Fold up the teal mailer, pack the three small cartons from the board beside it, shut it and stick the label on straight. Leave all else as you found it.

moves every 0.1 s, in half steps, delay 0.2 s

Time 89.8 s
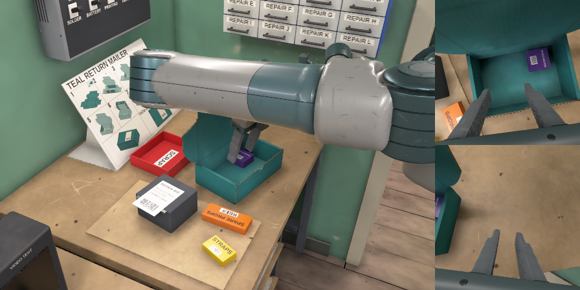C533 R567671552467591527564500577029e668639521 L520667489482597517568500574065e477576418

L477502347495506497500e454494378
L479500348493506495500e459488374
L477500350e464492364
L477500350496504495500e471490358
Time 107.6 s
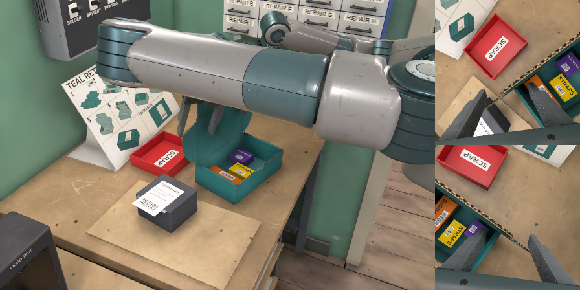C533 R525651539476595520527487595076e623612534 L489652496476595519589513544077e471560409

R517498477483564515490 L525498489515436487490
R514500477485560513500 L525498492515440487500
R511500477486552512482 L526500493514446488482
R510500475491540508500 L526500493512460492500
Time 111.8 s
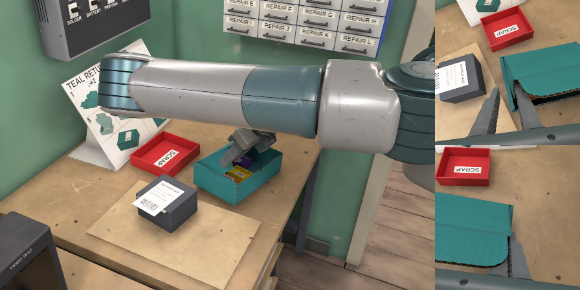C533 R542666518453582532562505578005e650634525 L511652470460584537574506567047e470567405

R520512525512506489506 L523396517460570527500e530362540
R504506502503502495497 L547434554460572524528e550394581
L563466583463566522500e564426609
L565488592472550517500e568454614
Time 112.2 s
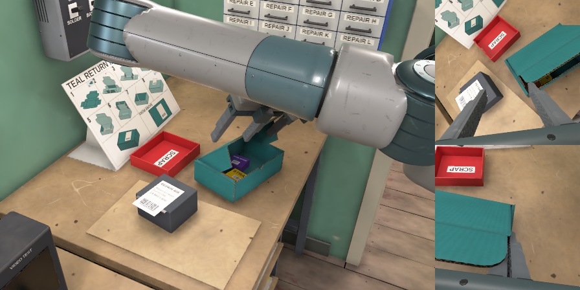C533 R544666521456582536564501577002e650634526 L514635472462586534591528531105e473544410

R504506505500500497506 L561500585484530509500e559482597
L544502562
L526502533
R503504500 L511500512
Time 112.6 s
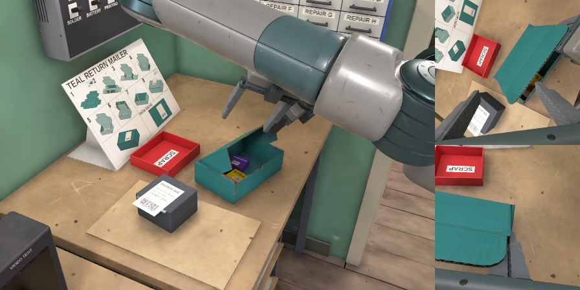C533 R544666521456582536564500577002e650634526 L525634486463587531593537506105e483538426

L504498502500500500500
hold
L502498499
hold
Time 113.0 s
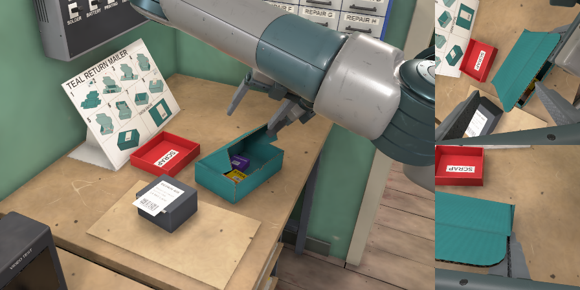C533 R544666521456582536564500577002e650634526 L525634487463587531593537506105e484539428

hold
hold
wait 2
L499500498
hold
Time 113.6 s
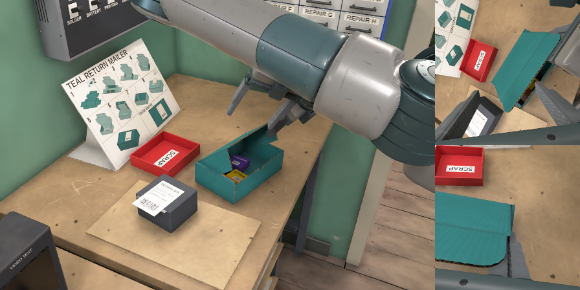C533 R544666521456582536564500577002e650634526 L525634487463587531593537506105e484539428

hold
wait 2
R503504500499502498490 L487504501500504500500
L474512504500506500500
L471516507
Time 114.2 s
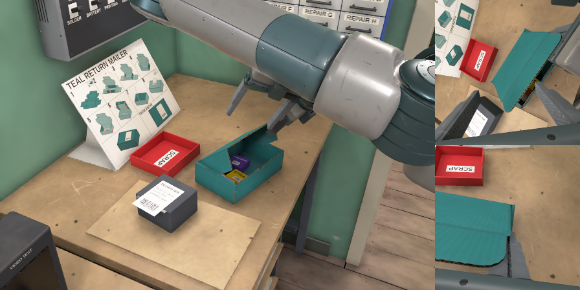C533 R544666521456582536564500577002e650634526 L524634487463588531593537505105e483539428

R503504500 L480514507
L490508506
R504504499497500497512
R506502498 L497502503
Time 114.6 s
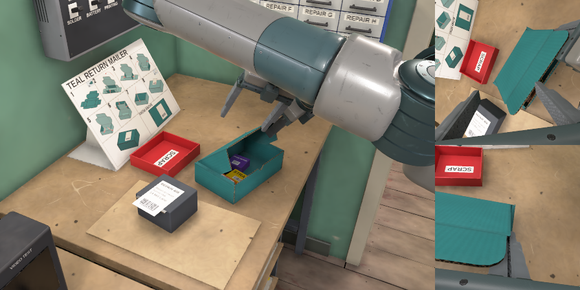C533 R544666521457582538565499576002e649634525 L521636488464588532593537503105e481540425

R509492495
R521472484
R538456480
R557454501
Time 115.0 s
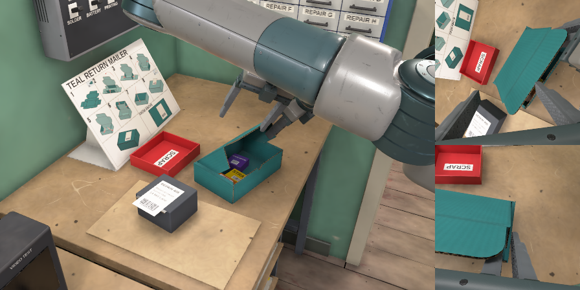C533 R546665520457583536564500576014e650634526 L521637489464588532593537503105e481541425

R563466532497500500500
R525484565489498499500
R473498582477494499503
R430504590472494498500e474456534
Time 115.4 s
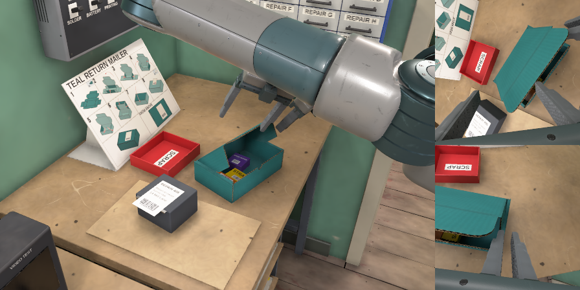C533 R553660523457584535564501577014e657630529 L521637489464588532593537504105e481541425

R410506592466494498500
R406504593466494498500
R403506590465492499512
R396508573462492499500
